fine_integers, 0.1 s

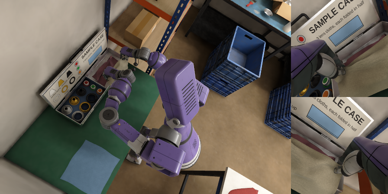R 530 -365 106, 19 -5 -98, 98 -8 20, 0, tips 15 38 125, 16 53 126, 6 45 63, -10 43 56. L 537 -183 108, 20 -1 -98, -98 8 -20, 0, tips 18 -41 124, 22 -54 127, 5 -49 124, -13 -47 121. Base. Camera 285 356 1175, -4 -45 -89, -87 -42 25
52973,-36529,10638,21819,20123,1636,0,1470,3822,12520,1636,5273,12597,625,4485,6287,-994,4309,5587,53655,-18337,10775,-20324,21983,-2235,0,1777,-4112,12447,2230,-5412,12677,450,-4894,12444,-1252,-4680,12143,0,0,0

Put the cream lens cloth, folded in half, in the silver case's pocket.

54370,-36498,10239,21803,20100,1662,0,1917,6952,11031,2285,2195,11031,626,4464,6294,-1072,4260,5573,54972,-18353,10279,-20193,22025,-2409,0,2147,-8368,9748,1825,-2397,11115,491,-3830,11814,-1254,-4681,12146,2,0,0
